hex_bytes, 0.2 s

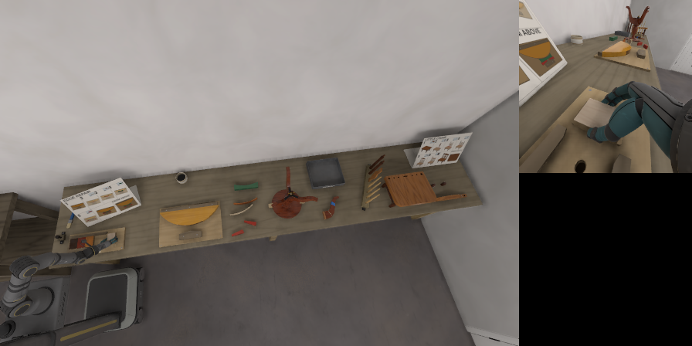R -1018 1727 229, -9 80 59, 99 0 14, 47, tips 13 8 104, 18 67 105, 4 68 105. Base. Camera 2521, 1 92 39, 100 -1 0

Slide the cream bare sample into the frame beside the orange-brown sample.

7F77328057F97F67FB9B5800800800800800800800800800800800800
